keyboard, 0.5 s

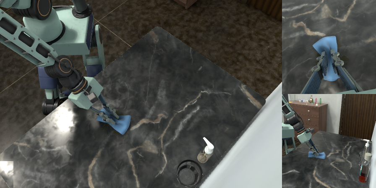R -154 821 337, 46 85 -26, -49 0 -87, 12. Camera 849, -5 88 47, 100 5 0

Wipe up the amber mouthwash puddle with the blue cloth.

> d22 r1 s10 x1
